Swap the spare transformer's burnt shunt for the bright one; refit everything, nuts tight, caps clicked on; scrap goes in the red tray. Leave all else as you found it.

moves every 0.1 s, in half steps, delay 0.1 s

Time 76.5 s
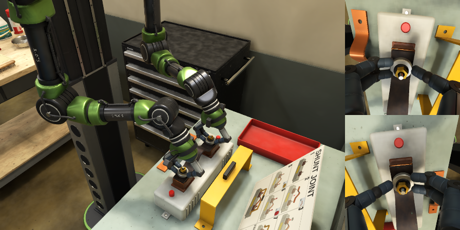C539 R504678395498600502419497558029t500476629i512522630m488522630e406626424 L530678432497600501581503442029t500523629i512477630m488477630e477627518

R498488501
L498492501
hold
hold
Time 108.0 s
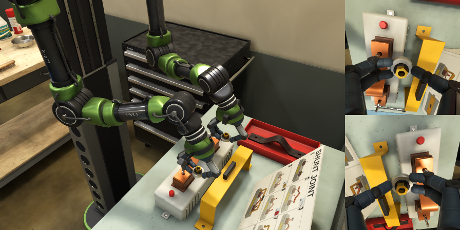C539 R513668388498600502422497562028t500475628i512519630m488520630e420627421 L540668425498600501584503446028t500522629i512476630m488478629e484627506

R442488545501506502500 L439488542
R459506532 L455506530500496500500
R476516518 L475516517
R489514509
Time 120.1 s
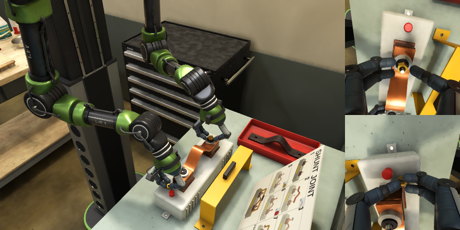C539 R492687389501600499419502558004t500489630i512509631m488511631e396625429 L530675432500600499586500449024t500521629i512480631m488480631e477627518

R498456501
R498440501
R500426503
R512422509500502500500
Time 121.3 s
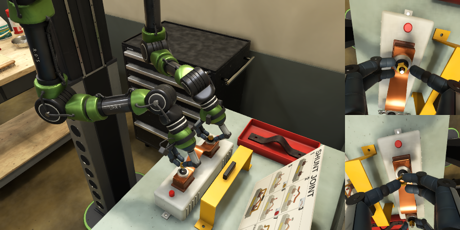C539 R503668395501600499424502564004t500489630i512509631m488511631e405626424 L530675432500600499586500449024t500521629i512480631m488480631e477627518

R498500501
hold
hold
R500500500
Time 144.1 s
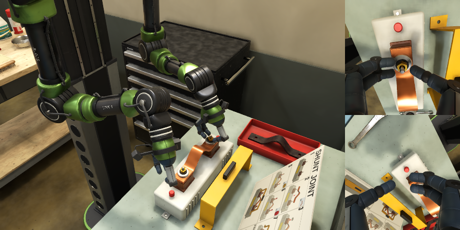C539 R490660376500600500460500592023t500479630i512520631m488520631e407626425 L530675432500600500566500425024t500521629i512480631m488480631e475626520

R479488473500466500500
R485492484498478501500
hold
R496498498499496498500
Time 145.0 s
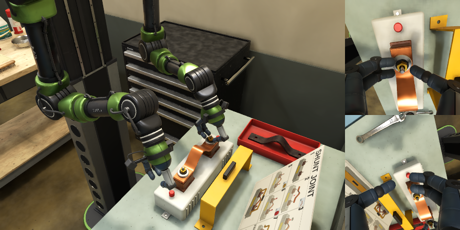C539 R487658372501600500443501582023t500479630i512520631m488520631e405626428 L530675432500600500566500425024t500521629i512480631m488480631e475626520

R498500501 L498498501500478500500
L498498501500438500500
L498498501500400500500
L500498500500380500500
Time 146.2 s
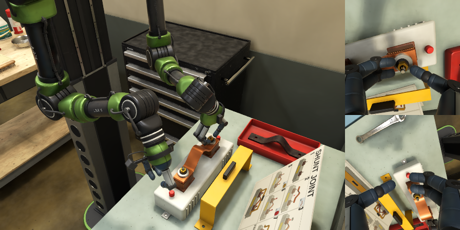C539 R487658372500600500443500582023t500479630i512520631m488520631e405626428 L530675432501600499580499560024t500521629i512480631m488480631e484626502

hold
hold
Lt500495500i500506500m500505500
hold
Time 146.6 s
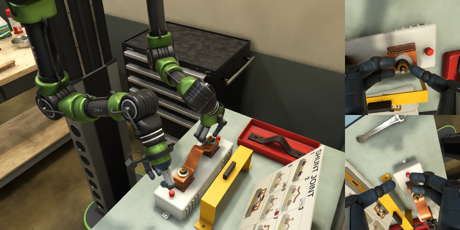C539 R487658372500600500443500582023t500479630i512520631m488520631e405626428 L530675432501600500578499562024t500521629i512480631m488480631e484626501

Lt500495500i500506500m500505500
Lt500495500i500506500m500505500
Lt500501500i500506500m500505500
Lt500501500i500506500m500505500
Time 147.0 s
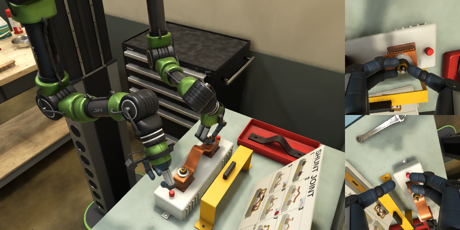C539 R487658372500600500443500582023t500479630i512520631m488520631e405626428 L530675432501600500578499562013t500516630i512487631m488486631e484626501

Li500501499m500505500
Lm500505500
Lm500506500
Lt500493496i500507497m500504497
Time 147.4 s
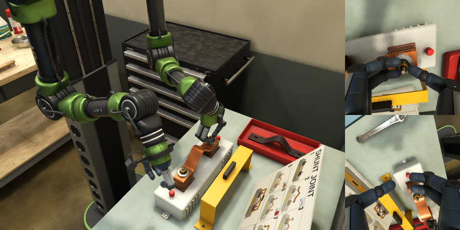C539 R487658372500600500443500582023t500479630i512520631m488520631e405626428 L530675432501600500578499562011t500518630i512488631m488492631e484626501

Lt500488492i500511495m500507494
Lt500484489i500514492m500511491
L503504508t500485491i500515491m500512491
L510510513t500487493i500516490
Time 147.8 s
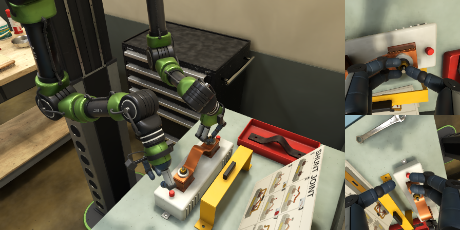C539 R487658372500600500443500582023t500479630i512520631m488520631e405626428 L530675431501600500578499562006t500513627i512489631m488492631e484626501

L514514515500510500500m500513491
L515514513500528500500i500518489m500514490
L514514512501544502500t500486491i500518490m500514491
L515514509501552502500
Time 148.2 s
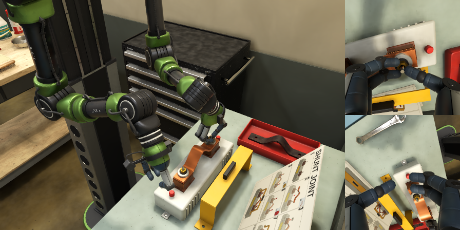C539 R486658371501600500443500582023t500479630i512520631m488520631e405626428 L530675432501600499584500555005t500511626i512487632m488491630e484626502

L513514507502556499500
L511512507502558499500
R502498503 L508512504500558497500t500491494i500523489m500504498
L508512504502558499500
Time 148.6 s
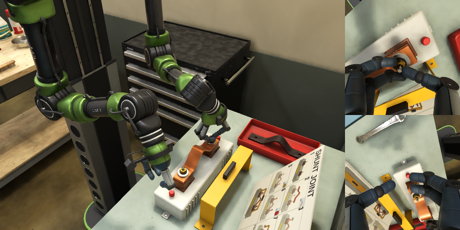C539 R486658372500600500443500582023t500479630i512520631m488520631e405626428 L531676431500600500597500525000t500507624i512482632m488501625e482627506

L508512504499558498500
L508512504499560498500
L508512504499560498500
L508512504500560497500
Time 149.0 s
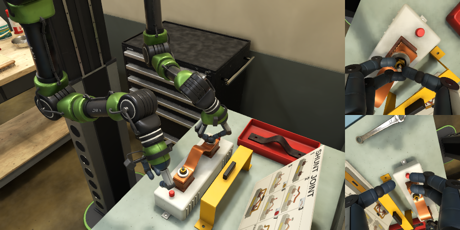C539 R486658372501600500443500582023t500479630i512520631m488520631e405626428 L531676431500600500600500493000t500507624i512483632m488501625e480627511

L504510499499560498500i500523490m500505498
L504510499500560500500
L506510498500560500500
L506510498500558500500
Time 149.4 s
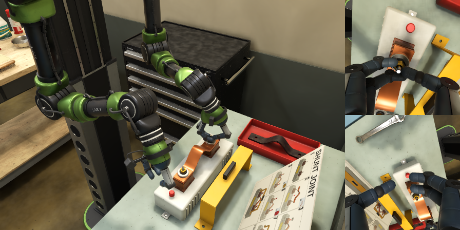C539 R486658372501600500443500582023t500479630i512520631m488520631e405626428 L531676431500600500592500460000t500507623i512483631m488502625e479627515

L506510498499560498500
L506510498499560498500
L508510497499550498500
L510510497500532500500
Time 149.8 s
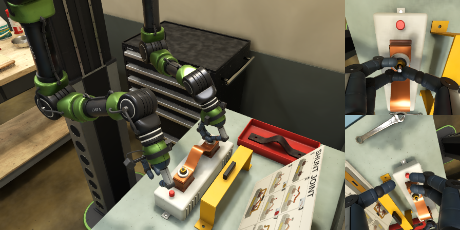C539 R486658372501600500443501582023t500479630i512520631m488520631e405626428 L530676430500600500573500432000t500507624i512483632m488502625e477627518

hold
hold
hold
hold
L506508505
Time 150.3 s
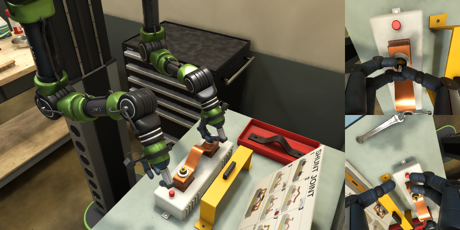C539 R486658372501600500443501582023t500479630i512520631m488520631e405626428 L530676430500600500567500426000t500507623i512483632m488502625e476627518

L501504512t500493496i500519492m500503498
L500504513t500497498i500507498m500501499
Lt500500499i500499500m500499500
Lt500501500i500497500m500498500
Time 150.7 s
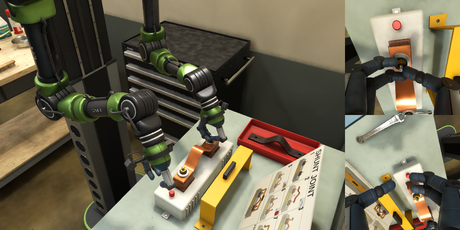C539 R487658371500600500443500582023t500479630i512520631m488520631e405626428 L530676431500600499567499426000t500509624i512484632m488501626e476627519

Lt500503500i500496500m500497500
Lt500504501i500494501m500496500
Lt500511504i500491500m500484503
Lt500514506i500495500m500479506
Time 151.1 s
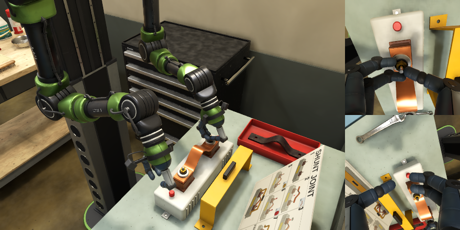C539 R487658372500600500443500582023t500479630i512520631m488520631e405626428 L530676431500600500566500425005t500512624i512480632m488500624e476626520

Lt500511505i500501499m500475507
Lt500503502m500476507
R499500506t500499500i500501500m500501500 L499498506t500498501m500491503
R503510508501496502500 L498484501m500502500
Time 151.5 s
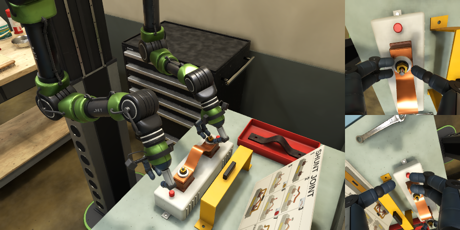C539 R487658372500600500443500582023t500479630i512520631m488520631e405626428 L530676432500600500566500425029t500523629i512479631m488475631e475626520

R506524511501492502500i500501500 L498470501t500500501m500501499
R514542517502486503500t500499500 L506466508501494502500t500501500m500504499
R517558525502480503500 L513476520502486503500
R523572533505476504500 L525502536502474506500
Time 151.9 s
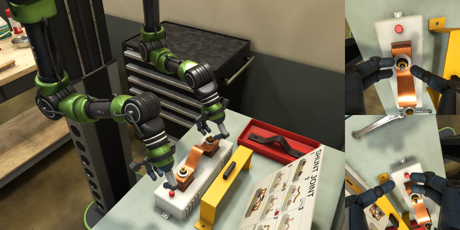C539 R488663374499600501439499579025t500478630i512521631m488521631e405626428 L530672433500600500568500426027t500522630i512479631m488477630e475626520

R525580539505474504500 L534528550504466505500
R525582539505474504500 L540546558505462506500
R524578534505476504500 L540554555506464505500
R516568523504484502500 L530556542505472504500
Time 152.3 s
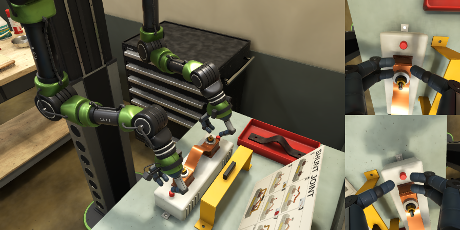C539 R493676380496600503428495569026t500478630i512521631m488521631e405626427 L536677440496600502580505441026t500522629i512479631m488479630e474626520

R507556512 L518556526504482502500
R501546504 L507550512
R497536502 L501540504
L497524502
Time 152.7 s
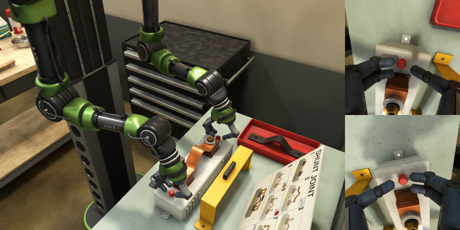C539 R494686382495600505424493565026t500478630i512521631m488521631e405626427 L540686445493600504586507450026t500522629i512479631m488479630e474626519

hold
R498502501
L498500501
hold
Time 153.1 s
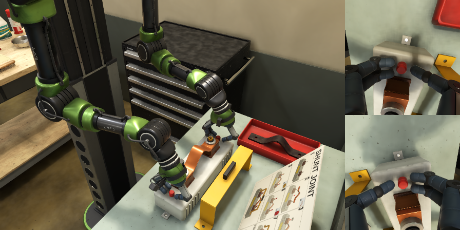C539 R494688382495600505424493565026t500478630i512521631m488521631e405626427 L539688445494600504586507450026t500522629i512479631m488479630e474626519

hold
hold
hold
R500498500 L500498500
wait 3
R498500501 L500502500
R498502501t500504500i500496500m500496500 L500502500499502498500t500496500i500505500m500504501
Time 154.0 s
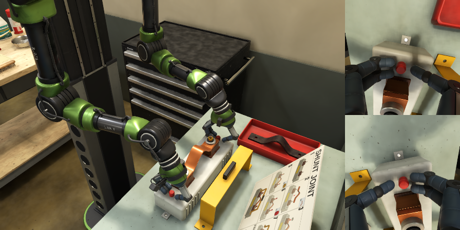C539 R495688382495600505424493565026t500478630i512521631m488521631e406626427 L540688445494600504586507449026t500522629i512479631m488479630e474626519

Rt500505500i500495500m500495500 Lt500495500
Rt500505500i500495500m500495500 Lt500495500i500505500m500505500
Rt500505500i500495500m500495500 Lt500495500i500505500m500505500
Rt500505500i500495500m500495500 Lt500495500i500505500m500505500
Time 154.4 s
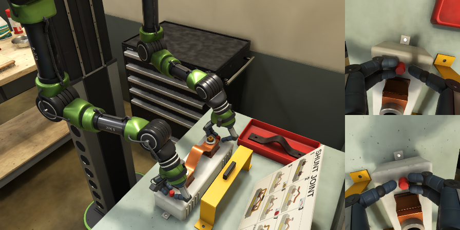C539 R494689382495600505424493565017t500482630i512516631m488517631e406626427 L540689445494600503586506449017t500518629i512484631m488483631e474626519

Rt500505500i500495500m500495500 Lt500495500i500501500m500505500
Rt500501500i500495500m500495500 Lt500495500m500500499
Rt500502499i500499499m500499499 L500500500t500499499i500503499m500502499
Rt500506496i500497497m500497497 Lt500496496i500506497m500505497
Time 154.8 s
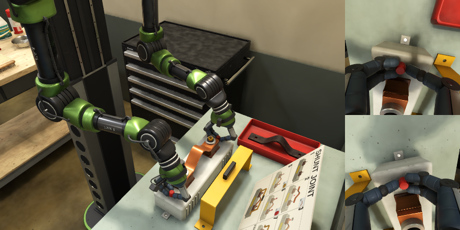C539 R494689382495600505424493565009t500486630i512512631m488513631e406626427 L540689445495600503586506449010t500513630i512485631m488486631e474626519

Rt500510494i500495496m500494496 Lt500493494i500509495m500508496
Ri500493496 Lt500492495i500509495
Rm500493497 Lm500507496
R498496501 L499494498t500494497i500509496
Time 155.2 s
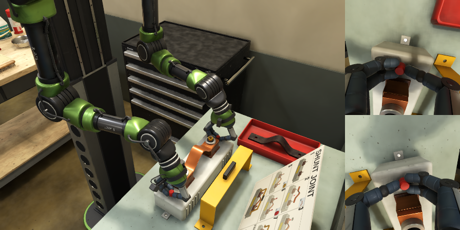C539 R494689382495600505424493565007t500488628i512512630m488512630e406626427 L540689445494600503586506449007t500511627i512486631m488487630e474626519

R498478501 L499478498m500508496
R498456504 L498456497
R508428517 L489426483500500500500
R520410532 L475406468
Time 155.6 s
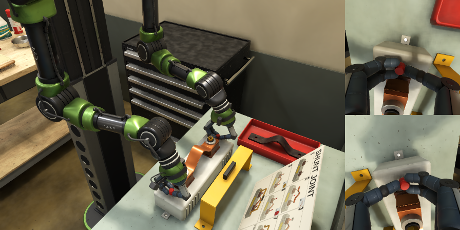C539 R495686382495600504424493565006t500488628i512512630m488512630e405626427 L540686445495600503586506449007t500511627i512487631m488487630e474626519

R536408553 L461406449
R546420566 L451420437
R542450561 L456450443
R530476545 L467476457
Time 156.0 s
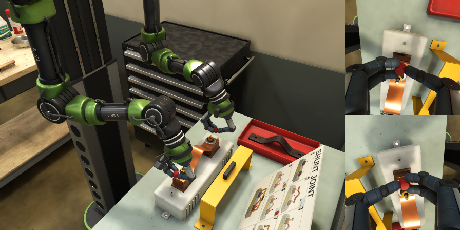C539 R500671389495600504424494565006t500488628i512512630m488512630e408627424 L535671437495600503586506449007t500511627i512488631m488487630e477627517

R515494526 L480494478t500496499i500507496m500507497
Lt500497499i500506496m500505497
hold
Rm500492495
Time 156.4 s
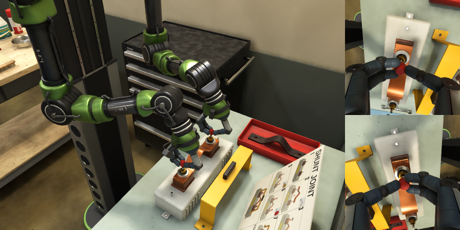C539 R504668395495600504424493565006t500488628i512512630m488512630e411627423 L531668431494600504586507449007t500512628i512488631m488487631e479627514

L498500501i500505497
hold
hold
R498500501
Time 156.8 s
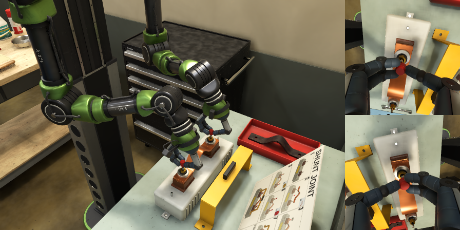C539 R504668395495600504424493565006t500488628i512512630m488512630e411627423 L530668431494600503586507449007t500512628i512488631m488487630e479627514

R498502501 L498502501
R498506501 L497506502
R498508501 L497508502
R498510501 L497510502
R498510501 L498510501
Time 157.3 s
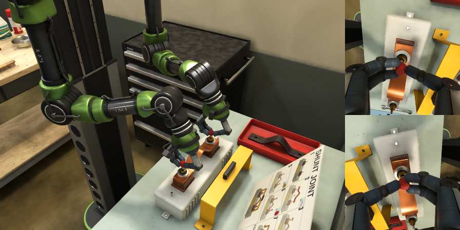C539 R504669395495600505424493565006t500488628i512512630m488512630e411627423 L530669431494600503586507449007t500512628i512488631m488487630e479627514

R498512501 L498510501
R497512502 L498510501
R497510502 L498510501
R498506501 L498508501i500506496m500506497
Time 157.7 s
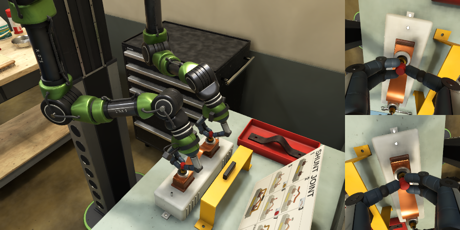C539 R504671395495600505424493565006t500488628i512512630m488512630e410627423 L530671431494600504586507449008t500512628i512488630m488487630e479627514

Rt500506497i500493496 Lt500495498i500507497
Lt500494497i500508496m500507496
Lt500496499i500506497m500505498
Lt500495498m500506497
